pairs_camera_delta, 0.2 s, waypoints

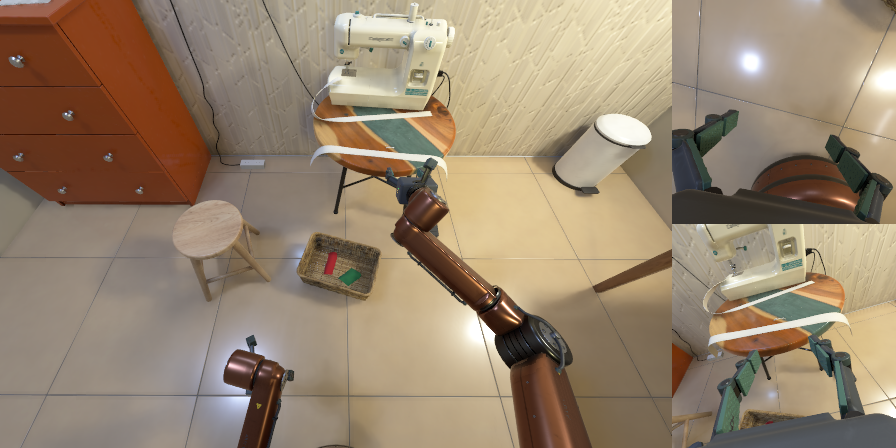R 218 -161 856, 3 -48 88, 100 3 -2, 85. L -221 490 868, 0 54 84, 100 0 0, 138. Camera 1276, 0 -54 -84

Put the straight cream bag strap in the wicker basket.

R: position x=-6 y=-50 z=+39 rotation rx=+4.6 ry=+0.0 rz=+0.0 | L: position x=+0 y=+0 z=+0 rotation rx=+0.0 ry=+0.1 rz=+0.0
